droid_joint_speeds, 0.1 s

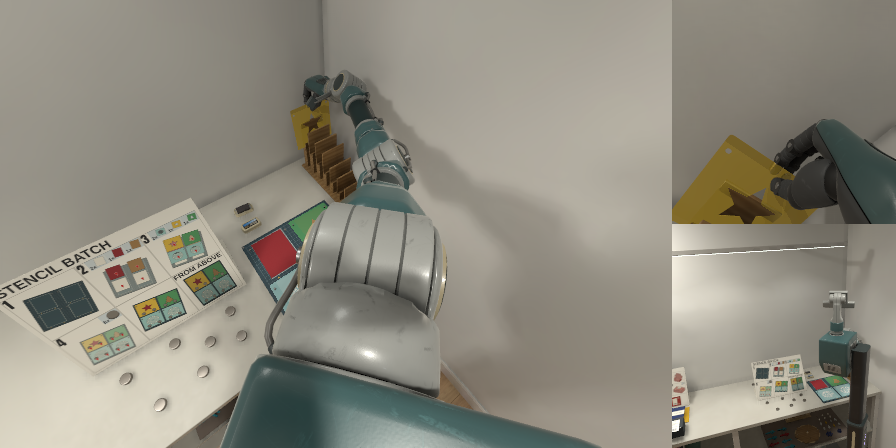R joints -3 56 51 43 71 -37 -43, 337 -855 246, 32 -27 -91, 70 -59 41, 0, tips 15 39 125, 24 54 126, 7 54 125, -10 40 66, -21 39 60. Torso joints 877. Base. Head -77 57. Camera 67 -76 785, 13 -53 -84, -97 -23 0

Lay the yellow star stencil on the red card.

[-0.40, -0.04, 0.21, 0.50, -0.20, -0.13, 0.49, 1.00, -0.001, 0.041, 0.004, -0.007, -0.017, -0.007, 0.000, 0.035, -0.008, 0.000, 0.000, 0.000, 0.000, 0.000, 0.000, 0.000, 0.000, 0.000, 0.00, 0.00, 0.00]
